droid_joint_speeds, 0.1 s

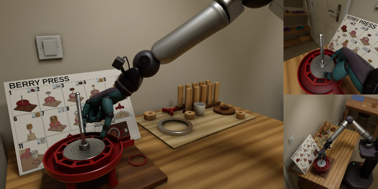R joints 22 59 51 89 -29 13 16, 623 245 150, -15 47 -87, 95 32 1, 32, tips 17 15 125, 16 79 126, 6 44 67, -10 42 58, -22 40 53. Torso joints 694. Base. Camera 187 526 402, 64 -71 -29, -75 -66 -3

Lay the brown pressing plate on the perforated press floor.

[0.50, -0.19, 0.01, 0.35, 0.05, -0.12, -0.07, 0.61, 0.000, 0.000, 0.000, 0.000, 0.000, 0.000, 0.000, 0.010, 0.012, 0.000, 0.000, 0.000, 0.004, -0.015, 0.009, 0.000, 0.000, 0.000, 0.00]
